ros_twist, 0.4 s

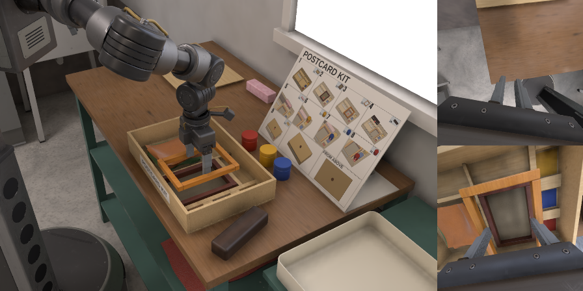R 30 -606 89, 0 0 -100, -69 -72 0, 84. L 497 16 206, 11 -24 -97, -90 -43 0, 20. Base. Camera -880 -931 842, 78 23 -59, 28 -96 0

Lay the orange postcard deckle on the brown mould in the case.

right_twist: {linear: {x: -0.011, y: 0.010, z: -0.093}, angular: {x: 0.00, y: 0.00, z: -0.01}}
right_gripper: {position: 0.094}
left_twist: {linear: {x: 0.000, y: 0.000, z: 0.000}, angular: {x: 0.00, y: 0.00, z: 0.00}}
left_gripper: {position: 0.020}
cmd_vel: {linear: {x: 0.000, y: 0.000}, angular: {z: 0.000}}
